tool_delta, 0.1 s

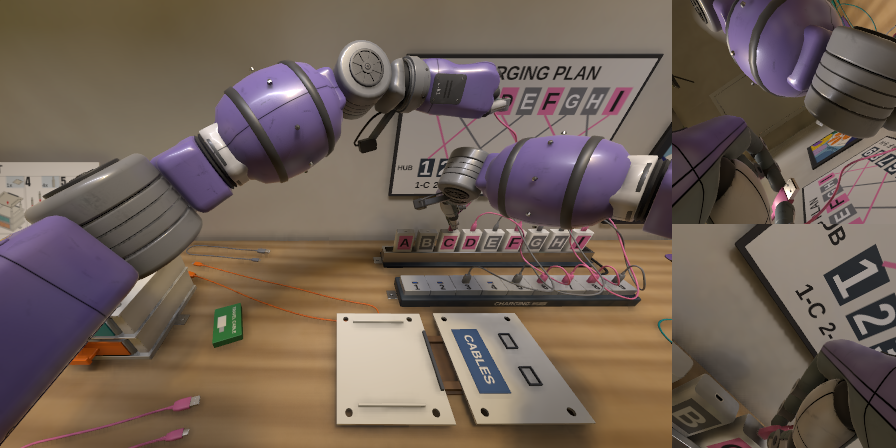R 289 318 503, 41 91 8, 8 -12 99, 0, tips 15 37 124, 17 52 126, 6 45 62, -10 44 56. L 227 41 440, 61 5 79, -79 0 61, 4, tips 18 -33 106, 19 -60 107, 6 -45 63, -10 -43 57. Base. Head 0 33. Camera 441, 0 54 84, 100 0 0

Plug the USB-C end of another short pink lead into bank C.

R501500500500500500500t502514495i502484493m500500500r500500500 L500500500500500500496t501495498i501504498m500500500r500500500 B500500500
